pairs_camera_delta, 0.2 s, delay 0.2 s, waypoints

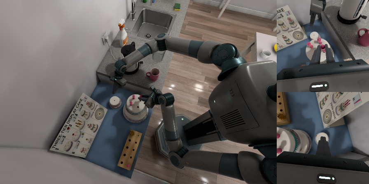R -194 3 1083, -30 68 67, -77 -59 26, 0. L 20 38 986, -54 -2 84, 59 -73 35, 18. Base. Camera 1196, 2 -42 -91

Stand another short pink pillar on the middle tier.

R: position x=+0 y=+0 z=-1 rotation rx=-0.3 ry=-0.1 rz=+0.4 grip=+1 | L: position x=-1 y=+14 z=+29 rotation rx=+0.4 ry=-0.2 rz=-0.5 grip=-8 | base forward=+0 left=+1 turn_left=+0.0
